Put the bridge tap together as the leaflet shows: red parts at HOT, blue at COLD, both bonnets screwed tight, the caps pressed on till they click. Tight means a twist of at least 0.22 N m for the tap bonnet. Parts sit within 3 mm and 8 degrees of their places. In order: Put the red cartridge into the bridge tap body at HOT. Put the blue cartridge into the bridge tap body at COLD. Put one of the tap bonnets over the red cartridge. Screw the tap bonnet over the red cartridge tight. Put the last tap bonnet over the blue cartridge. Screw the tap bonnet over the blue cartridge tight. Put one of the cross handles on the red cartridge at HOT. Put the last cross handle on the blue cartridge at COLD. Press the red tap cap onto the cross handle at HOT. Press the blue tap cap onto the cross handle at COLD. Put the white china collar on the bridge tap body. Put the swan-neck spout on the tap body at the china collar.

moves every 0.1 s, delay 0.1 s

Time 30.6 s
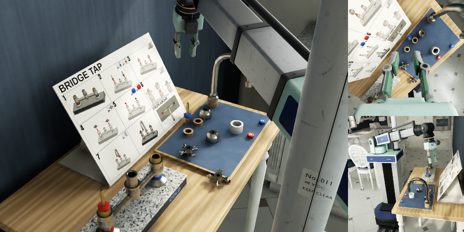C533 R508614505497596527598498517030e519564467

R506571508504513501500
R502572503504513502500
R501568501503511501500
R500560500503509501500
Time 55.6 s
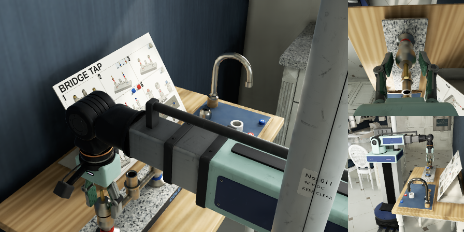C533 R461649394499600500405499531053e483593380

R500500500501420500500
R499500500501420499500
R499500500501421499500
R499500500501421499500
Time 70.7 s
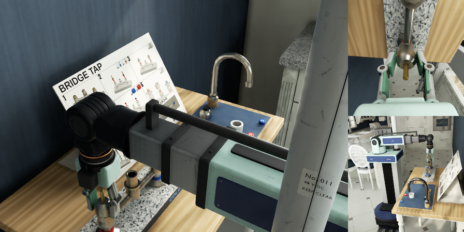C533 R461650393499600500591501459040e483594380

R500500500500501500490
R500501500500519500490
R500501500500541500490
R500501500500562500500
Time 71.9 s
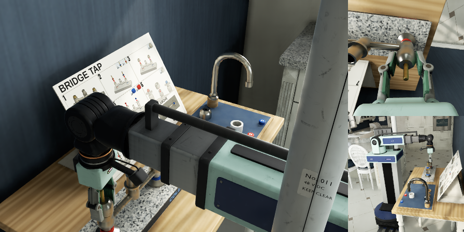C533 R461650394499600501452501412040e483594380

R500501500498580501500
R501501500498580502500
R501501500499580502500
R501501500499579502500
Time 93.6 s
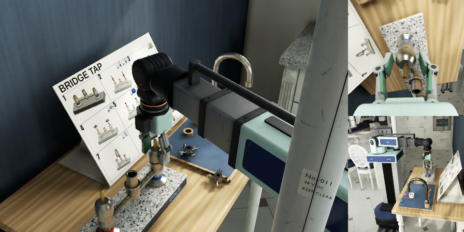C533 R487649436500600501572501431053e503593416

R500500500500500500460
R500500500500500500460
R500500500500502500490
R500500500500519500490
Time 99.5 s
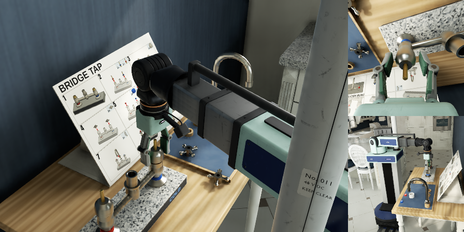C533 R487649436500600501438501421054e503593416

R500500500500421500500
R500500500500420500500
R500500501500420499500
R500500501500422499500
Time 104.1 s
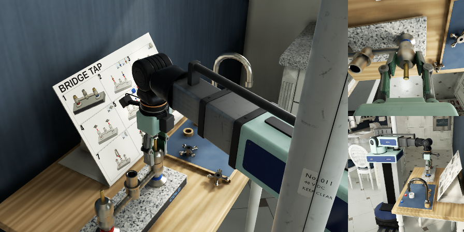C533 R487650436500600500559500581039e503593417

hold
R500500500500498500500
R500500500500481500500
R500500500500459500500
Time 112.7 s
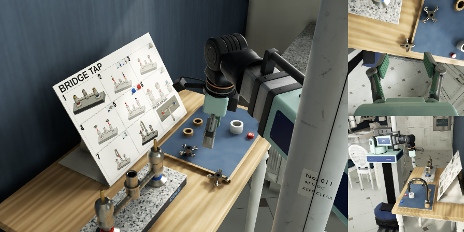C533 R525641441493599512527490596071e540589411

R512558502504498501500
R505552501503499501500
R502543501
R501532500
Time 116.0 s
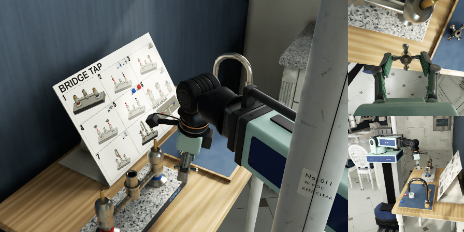C533 R504649424491598516524487596058e524594396

R449469462493457496500
R452470464492451497500
R453471465492447498500
R455472466492446499500
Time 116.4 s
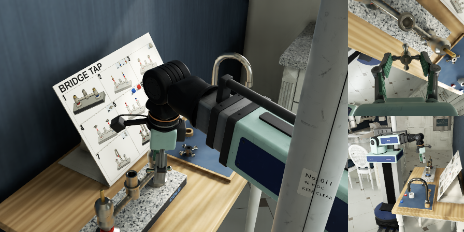C533 R488640413491599507487492599058e511586391

R454473466492446501500
R453473465492448503500
R454477465492454504500
R457484468493462504500
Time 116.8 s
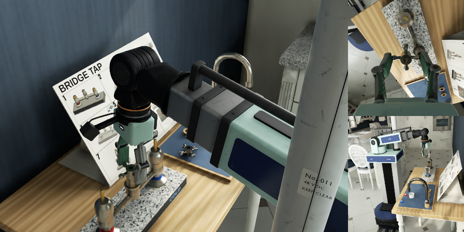C533 R474631402491599494436499577058e498579389

R467498476495475503500
R479509484497486502500
R489513492499494501500
hold
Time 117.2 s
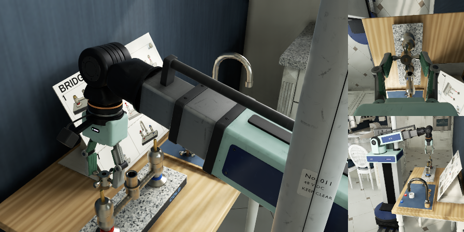C533 R463629393492598485414500551058e487578387

hold
hold
hold
hold
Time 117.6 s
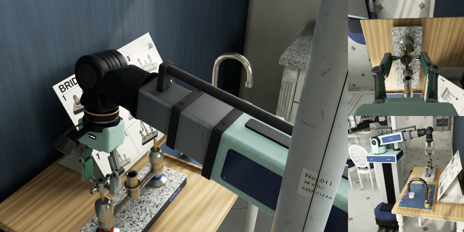C533 R462631393491598485413500550058e487579387

R500500501
R499500503500501500500
R499502504500502500500
R499504504
R499506502
R499507501
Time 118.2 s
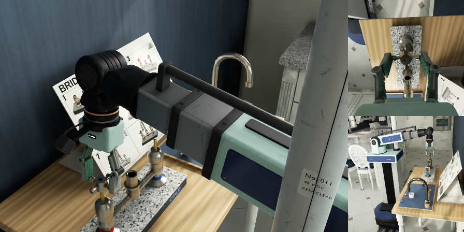C533 R462632394491598485414500551058e487579388

R500507500
R500507500
R500507500
R500507500
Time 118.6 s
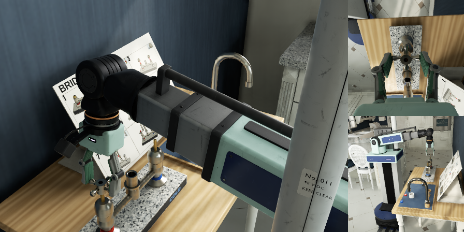C533 R462634394491598485414500551058e487581388

R500507500
R500507500
R500507500
R500508500
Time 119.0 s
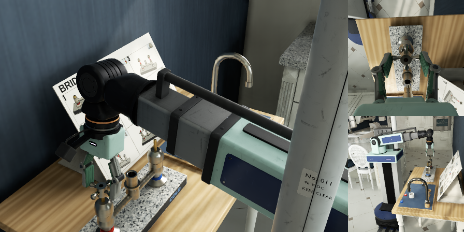C533 R462636394491598485414500551058e487583388

R500507500
R500507500
R500507500
R500507500
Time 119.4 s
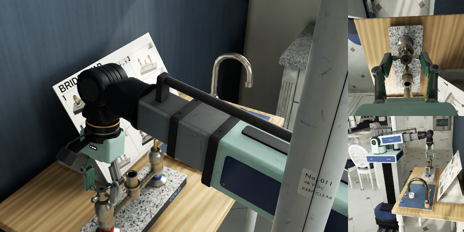C533 R462639394491598485414500551058e487585388

R500508500
R500508500
R500506500
R500504500
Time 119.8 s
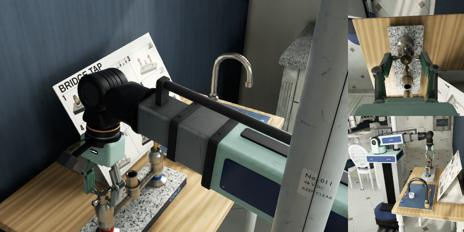C533 R462641394491598485414500551058e487587388

hold
hold
R500500500
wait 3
R500500500500500500515
R500500500500500500513
hold
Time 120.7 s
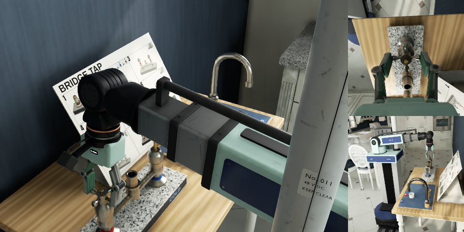C533 R462641394491598485414500551059e487587388

hold
hold
R500492501
R501482501
R505469508500501500500
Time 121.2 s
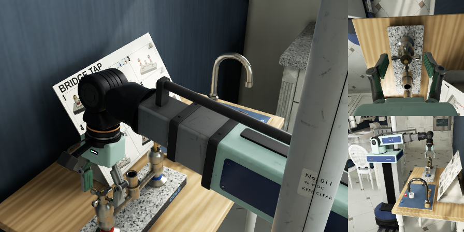C533 R462640394491598485414500551071e487585388

R511461516500503500500
R521466532500505500500
R531480546500506500500
R538496557500508500500
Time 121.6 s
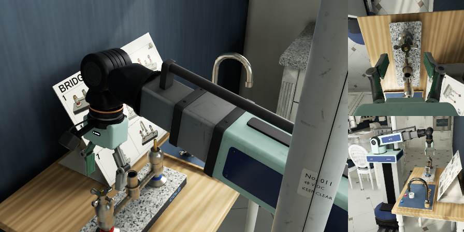C533 R465629399490598486416500554071e491577394

R541508562500509499500
R542515563501510499500
R542518564501510499500
R542519564501510500500
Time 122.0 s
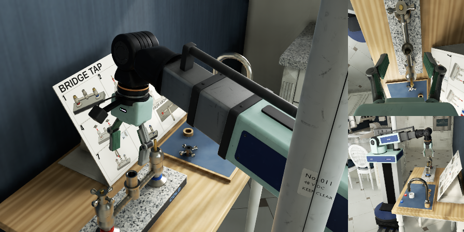C533 R477631418489598486421500562071e501579409

R543519564500511500500
R542519564500511500500
R543519564500511499500
R542519564501510499500
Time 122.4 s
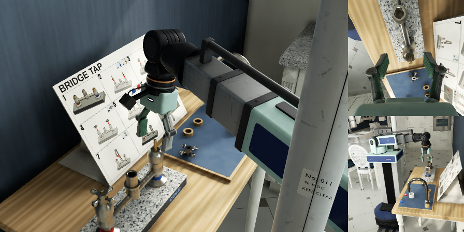C533 R490637437488598487429500570071e512584426

R542520564501510500500
R541525562501510500500
R539531558500509500500
R532539548500508500500
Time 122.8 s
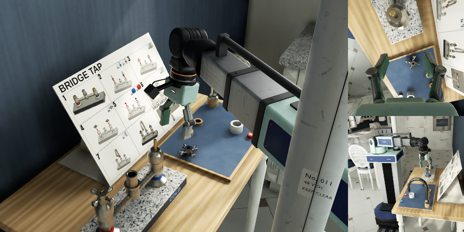C533 R502643457486598489437500577071e522590443

R523546535500506500500
R514546521
R506541510501503499500
R502529504
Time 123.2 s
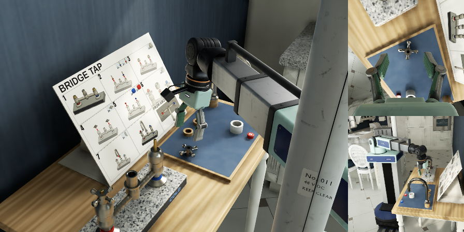C533 R509657468485598489441500581071e527601451

hold
hold
R500502500500500500500
hold
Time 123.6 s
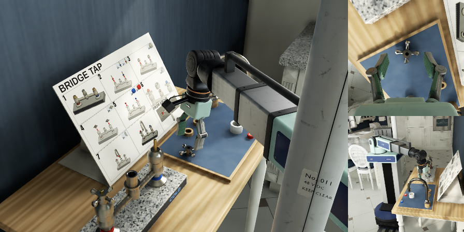C533 R510662468486599490443500582071e527605451

hold
R502505501500505500500
R502510503500510500500
R502517503500511500500
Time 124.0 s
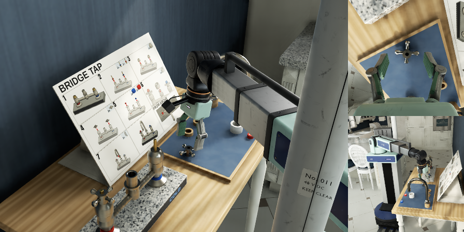C533 R510663468486599490445500584071e528606451

R500521502500509500500
R499521500500506500500
R499518499
R499513499
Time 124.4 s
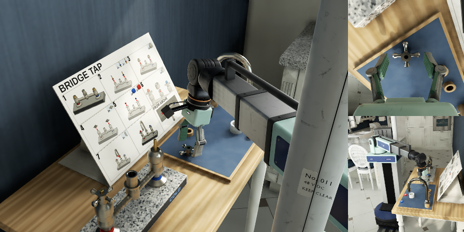C533 R510669469485598492453500588071e528611451

R500508499500500500460
R500504500500500500460
R500501500500500500460
hold
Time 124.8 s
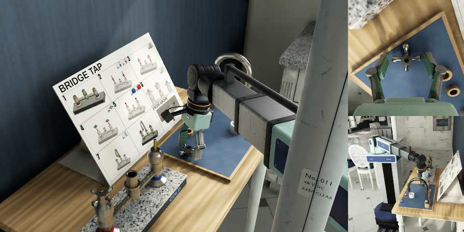C533 R510671469485598492453500588068e528612450

R500500500500500500460
R500500500500500500490
R500498500500500500490
R500490500500500500490
R499478499
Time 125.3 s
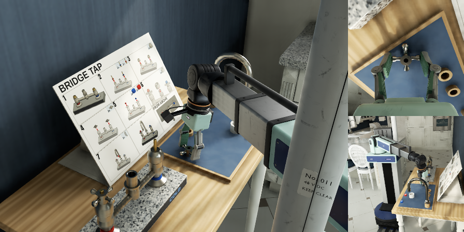C533 R510671469485598492453500588058e528612450

R496465495500505500500
R493456489500511499500
R487450480500520499500
R481447472500528498500
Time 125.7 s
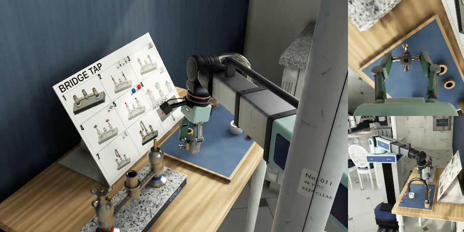C533 R509663468485599492456500590058e527605449

R476446465500534499500
R473447461501538499500
R472449458501540500500
R472450457501541500500
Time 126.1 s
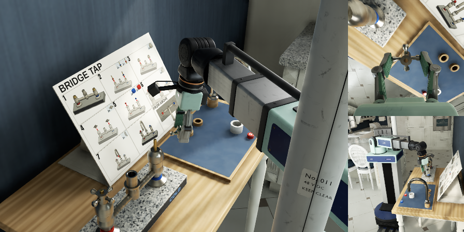C533 R502645457485599499492500600058e521588433

R472451457500540501500
R472455457500538502500
R473467460500532502500
R476483464500525502500
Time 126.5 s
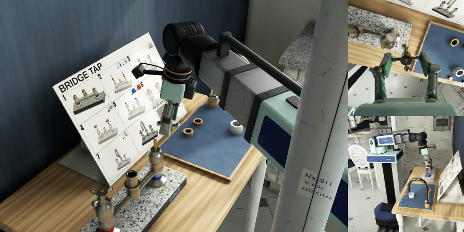C533 R493630444485599506533499594058e514577418

R483501475500516501500
R490513486500509501500
R496515494
hold
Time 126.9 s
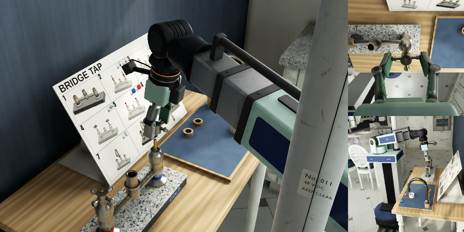C533 R488629436486599509549500587058e511578411

hold
hold
hold
hold
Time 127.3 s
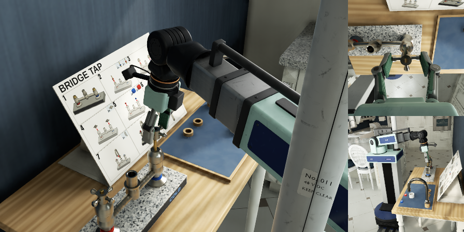C533 R488631436485598509550500587058e511579411

R499500500500501500500
R498501501
R498502502500502500500
R498504502
R499506501
R500507500
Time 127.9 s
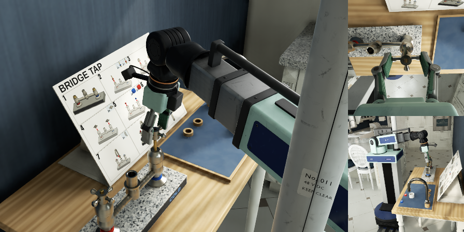C533 R487632436485599509551500586058e511579411

R500507500
R500507500
R500507500
R500508500
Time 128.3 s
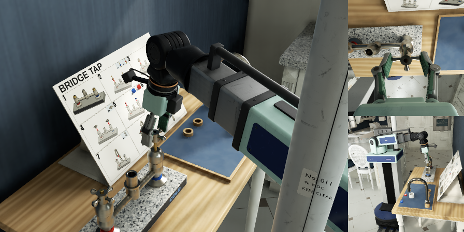C533 R487634436485598509552500586058e511582411

R500508500
R500507499
R500507499
R500507499
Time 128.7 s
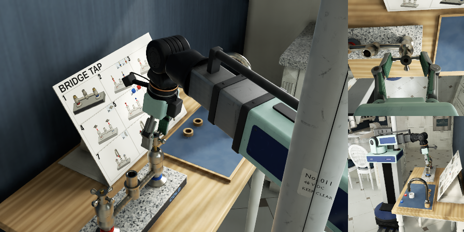C533 R487636436485598509552500586058e511583411

R500507500
R500507500
R500508500
R500508500
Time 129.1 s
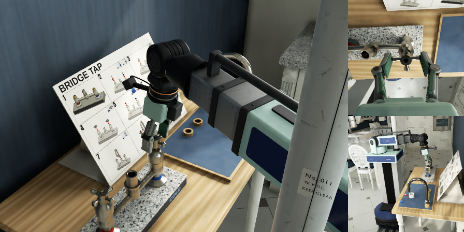C533 R487639436485598509552500586058e511585411

R500508499
R500507499
R500506499
hold
